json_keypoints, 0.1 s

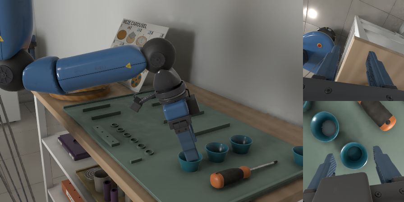R 301 -492 66, 22 -27 -94, -77 -63 0, 72. L 416 457 82, 0 0 -100, 100 -9 0, 50. Base. Camera -285 -901 429, 70 63 -34, 67 -74 0
{"right": {"points": [275.4, -460.3, 178.4, 336.9, -463.1, 65.7, 265.9, -521.2, 65.7]}, "left": {"points": [416.9, 456.8, 202.0, 451.0, 453.5, 81.8, 381.7, 460.1, 82.1]}, "base": [0.0, 0.0, 0.000]}

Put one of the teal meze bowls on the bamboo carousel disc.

{"right": {"points": [276.3, -460.3, 174.1, 337.8, -463.2, 61.4, 266.7, -521.2, 61.4]}, "base": [0.0, -0.1, 0.000]}
